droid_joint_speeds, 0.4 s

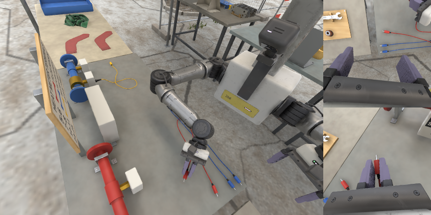R joints 92 19 -89 102 -137 68 71, 604 43 114, 75 30 -59, 38 -93 0, 13. L joints 115 56 -78 109 -77 95 28, 479 257 288, 37 -17 -91, -49 -87 -3, 94. Torso joints 173. Base. Camera 847 81 710, -50 -42 -76, -72 69 8

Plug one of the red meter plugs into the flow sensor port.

[-0.05, -0.01, -0.07, -0.14, -0.22, 0.64, 0.60, 1.00, -0.02, 0.01, -0.01, 0.03, -0.02, -0.02, 0.01, 0.00, 0.013, 0.000, 0.000, 0.000]
